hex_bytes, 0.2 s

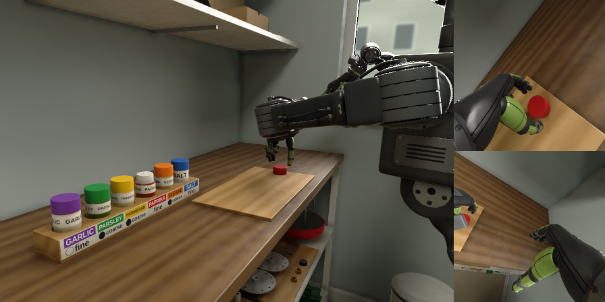R 427 78 1246, 1 100 0, -70 0 71, 96, tips 15 -12 123, 21 106 124, 4 106 125, -13 107 122, -28 104 102. L 204 272 1147, 0 100 0, 63 0 -78, 71, tips 15 -4 124, 24 -89 126, 7 -90 126, -10 -40 66, -21 -39 59. Base. Camera 333, 0 21 98, 100 -2 0

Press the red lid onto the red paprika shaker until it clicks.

8008008008008008000008008008008008008008008008008008008008008008007F98048AA8008008005F98007DA80080081980080081F800800800800800800800800800800
